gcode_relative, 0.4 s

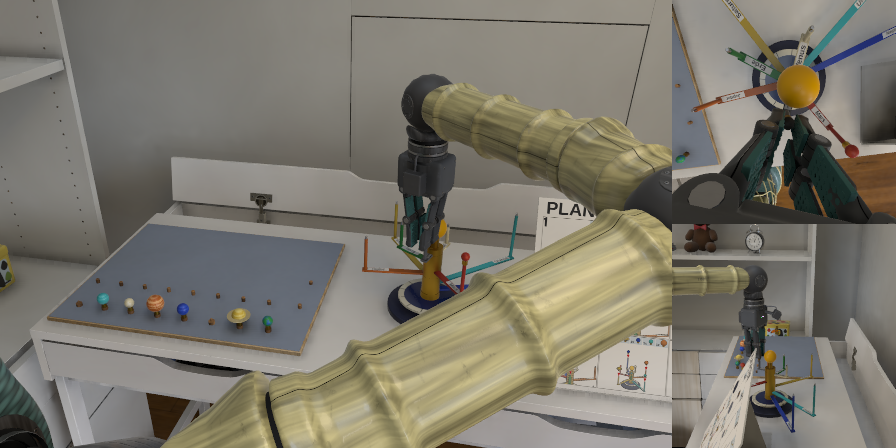R 710 -470 185, 1 -2 -100, -50 -86 1, 12. Camera -195 -419 669, 88 10 -46, 11 -99 0

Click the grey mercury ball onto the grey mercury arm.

G91 G1 X0.2 Y-0.1 Z-3.7 A0.0 B0.0 C0.0 S0.0
